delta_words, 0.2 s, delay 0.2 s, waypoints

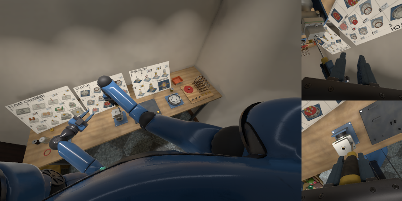R -256 636 382, -1 100 -1, 99 2 11, 30. L -424 639 305, 31 28 91, -72 -55 42, 28. Base. Camera 914, 0 84 54, 100 0 0

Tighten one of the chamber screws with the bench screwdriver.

R down 4 close 30 L away 1 B500500500
